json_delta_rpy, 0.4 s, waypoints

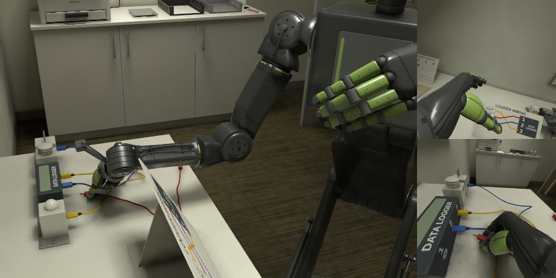R 409 -605 15, 28 -42 -86, -84 -55 0, 2, tips 16 35 125, 16 60 126, 6 44 74, -10 40 66, -21 39 60. L 527 74 492, 4 -76 -64, -98 8 -17, 96, tips 15 12 123, 21 -106 124, 4 -106 125, -13 -107 122, -28 -104 102. Base. Camera 1120 249 719, -75 -49 -45, -56 83 2

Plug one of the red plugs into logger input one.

{"right": {"position": {"x": 0.2, "y": 0.2, "z": -3.4}, "rotation": {"roll": 0.3, "pitch": 0.1, "yaw": 0.1}, "grip": 0.00, "thumb": {"thumb_x": 0.9, "thumb_y": 25.5, "thumb_z": -10.1}, "index": {"index_x": 4.1, "index_y": -24.9, "index_z": -11.0}, "middle": {"middle_x": 0.0, "middle_y": 0.0, "middle_z": -3.0}, "ring": {"ring_x": 0.0, "ring_y": 0.0, "ring_z": -3.0}, "little": {"little_x": 1.0, "little_y": 0.0, "little_z": -3.2}}, "left": {"position": {"x": 0.2, "y": -0.5, "z": 0.0}}, "base": {"forward": 0.1, "left": -0.1, "turn_left": 0.0}}
